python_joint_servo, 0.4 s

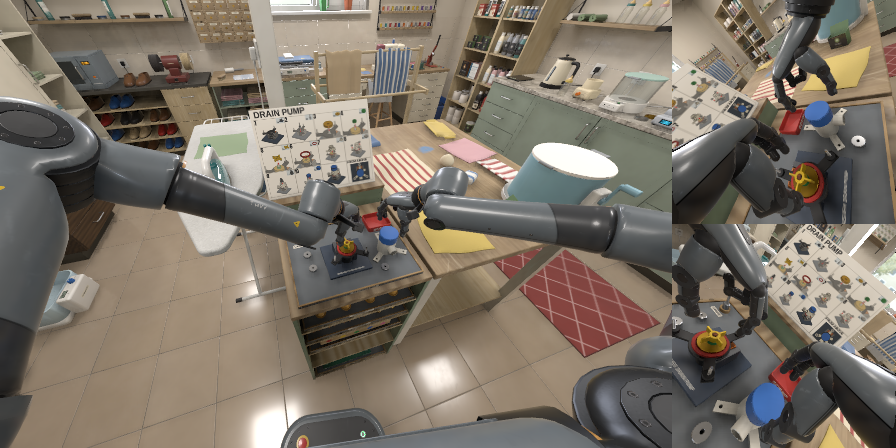R joints 58 83 -74 117 62 -37 35, 588 -234 133, 0 1 -100, 90 44 0, 72, tips 17 3 124, 28 91 125, 6 91 125, -13 40 67. L joints 104 37 -114 106 51 -35 85, 559 -88 138, 0 0 -100, -83 56 0, 54, tips 17 -12 124, 27 -82 125, 6 -82 125, -13 -40 66. Torso joints 703. Base. Head -6 46. Camera 131 -11 619, 70 -8 -71, -11 -99 0
right.servo_j([1.010, 1.440, -1.294, 2.038, 1.083, -0.653, 0.618])
right.gripper.move(0.072)
right.move_thumb(0.017, 0.003, 0.124)
right.move_index(0.028, 0.091, 0.125)
right.move_middle(0.006, 0.091, 0.125)
right.move_ring(-0.013, 0.040, 0.067)
left.servo_j([1.811, 0.648, -1.986, 1.859, 0.885, -0.615, 1.481])
left.gripper.move(0.054)
left.move_thumb(0.017, -0.012, 0.124)
left.move_index(0.027, -0.082, 0.125)
left.move_middle(0.006, -0.082, 0.125)
left.move_ring(-0.013, -0.040, 0.066)
torso.move(0.703)
base.move(0.000, 0.000, 0.000)
head.move(-0.111, 0.794)

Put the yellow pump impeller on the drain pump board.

right.servo_j([1.009, 1.440, -1.294, 2.037, 1.086, -0.651, 0.615])
right.move_index(0.028, 0.092, 0.125)
left.servo_j([1.805, 0.640, -1.982, 1.851, 0.876, -0.619, 1.487])
left.move_ring(-0.013, -0.040, 0.067)
head.move(-0.113, 0.794)
